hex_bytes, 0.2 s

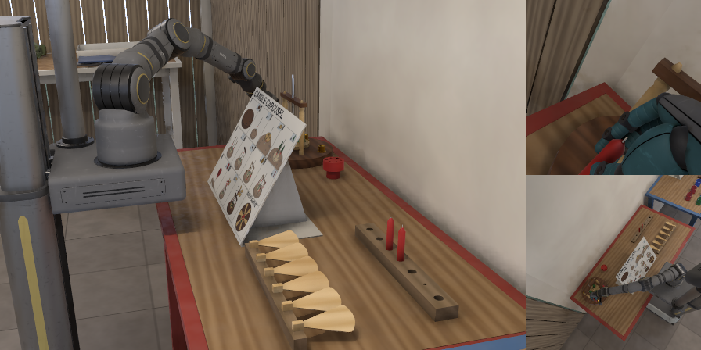R -1 478 1879, -12 96 24, 87 -2 48, 7, tips 13 29 104, 20 48 105, 5 48 105. Base. Camera 594, -1 34 94, 100 2 0

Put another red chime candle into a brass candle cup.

7FB8028177CC79C7EFFFF800800800800800800800800800800800800
